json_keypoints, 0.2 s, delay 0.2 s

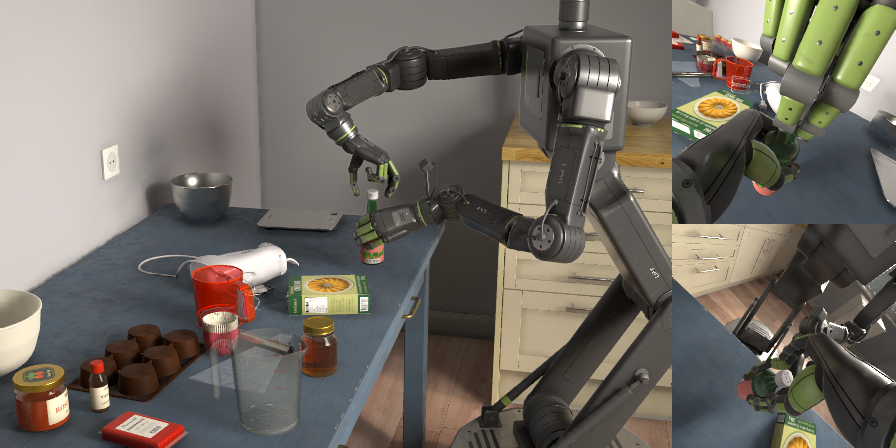R 455 -17 199, -1 0 -100, -100 8 1, 55, tips 15 12 124, 24 82 125, 7 82 125, -10 40 66, -22 40 59. L 470 -26 103, 52 -66 -54, -81 -58 -7, 30, tips 19 -19 124, 22 -60 125, 4 -67 125, -13 -70 121, -28 -65 109. Camera 588 2037 753, -2 -96 -29, -100 3 -1
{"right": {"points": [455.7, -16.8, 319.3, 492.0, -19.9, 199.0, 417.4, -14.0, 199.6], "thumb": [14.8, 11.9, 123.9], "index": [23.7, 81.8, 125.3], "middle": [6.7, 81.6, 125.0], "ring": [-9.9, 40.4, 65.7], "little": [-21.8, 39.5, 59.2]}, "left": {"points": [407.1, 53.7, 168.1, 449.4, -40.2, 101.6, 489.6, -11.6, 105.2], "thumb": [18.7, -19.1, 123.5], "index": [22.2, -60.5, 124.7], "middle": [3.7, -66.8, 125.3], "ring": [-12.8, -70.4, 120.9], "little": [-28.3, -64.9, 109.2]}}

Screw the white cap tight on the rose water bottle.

{"right": {"points": [455.5, -17.0, 319.4, 491.8, -20.0, 199.1, 417.3, -14.2, 199.7], "thumb": [14.8, 11.5, 124.0], "index": [23.7, 81.6, 125.1], "middle": [6.7, 80.9, 125.0], "ring": [-9.9, 40.4, 65.6], "little": [-21.7, 39.5, 59.3]}, "left": {"points": [406.9, 53.8, 169.5, 454.9, -35.7, 103.3, 483.3, -15.5, 105.8], "thumb": [22.3, -62.8, 107.5], "index": [20.5, -42.9, 118.5], "middle": [4.0, -55.3, 121.1], "ring": [-12.2, -64.9, 120.1], "little": [-27.7, -61.9, 108.7]}}
